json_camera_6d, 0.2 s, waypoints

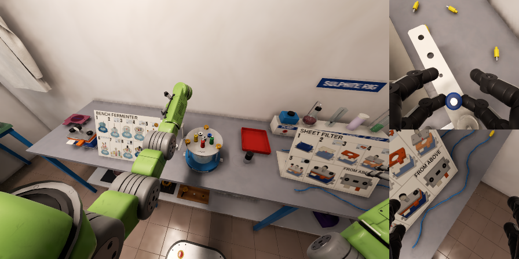R 680 199 440, 53 42 74, 39 65 -65, 126, tips 18 -74 147, 18 74 147, -18 74 147, -18 -74 147. L -163 -103 873, -42 33 85, 66 -53 53, 38, tips 18 27 147, 18 -27 147, -18 -16 145, -18 15 145. Base. Camera 1572, 0 -71 -70
{"right": {"position": [0.680, 0.199, 0.440], "rotation": [0.755, -0.630, -0.179, 0.387, 0.650, -0.654], "gripper": 0.126, "thumb": [0.018, -0.074, 0.147], "index": [0.018, 0.074, 0.147], "middle": [-0.018, 0.074, 0.147], "ring": [-0.018, -0.074, 0.147]}, "left": {"position": [-0.163, -0.103, 0.873], "rotation": [-0.621, -0.784, -0.003, 0.665, -0.529, 0.528], "gripper": 0.038, "thumb": [0.018, 0.027, 0.147], "index": [0.018, -0.027, 0.147], "middle": [-0.018, -0.016, 0.145], "ring": [-0.018, 0.015, 0.145]}, "base": [0.000, 0.000, 0.000]}

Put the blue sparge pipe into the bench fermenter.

{"right": {"position": [0.680, 0.199, 0.440], "rotation": [0.757, -0.628, -0.182, 0.385, 0.653, -0.652], "gripper": 0.126, "thumb": [0.018, -0.074, 0.147], "index": [0.018, 0.074, 0.147], "middle": [-0.018, 0.074, 0.147], "ring": [-0.018, -0.074, 0.147]}, "left": {"position": [-0.163, -0.139, 0.837], "rotation": [-0.622, -0.783, -0.002, 0.663, -0.528, 0.531], "gripper": 0.037, "thumb": [0.018, 0.027, 0.147], "index": [0.018, -0.026, 0.147], "middle": [-0.018, -0.001, 0.139], "ring": [-0.018, 0.000, 0.139]}, "base": [0.000, 0.000, -0.001]}
